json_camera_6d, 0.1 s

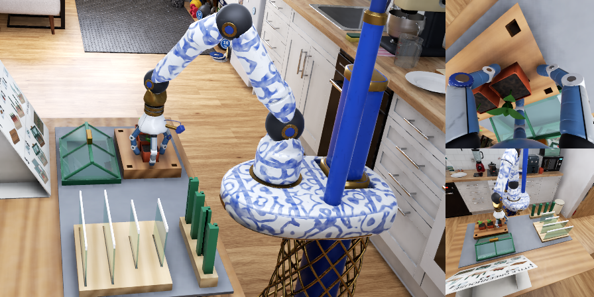R -227 18 1935, -13 86 50, -73 26 -64, 69, tips 0 -45 146, 35 20 147, -37 21 147. Base. Camera 1873, 12 -88 -46
{"arm": {"position": [-0.227, 0.018, 1.935], "rotation": [0.675, 0.442, -0.590, -0.726, 0.260, -0.637], "gripper": 0.069, "thumb": [0.000, -0.045, 0.146], "index": [0.035, 0.020, 0.147], "middle": [-0.037, 0.021, 0.147]}, "base": [0.000, 0.000, 0.000]}

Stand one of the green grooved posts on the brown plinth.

{"arm": {"position": [-0.227, 0.018, 1.935], "rotation": [0.675, 0.442, -0.590, -0.726, 0.259, -0.637], "gripper": 0.068, "thumb": [0.000, -0.042, 0.146], "index": [0.036, 0.021, 0.147], "middle": [-0.037, 0.022, 0.146]}, "base": [0.000, 0.000, 0.000]}
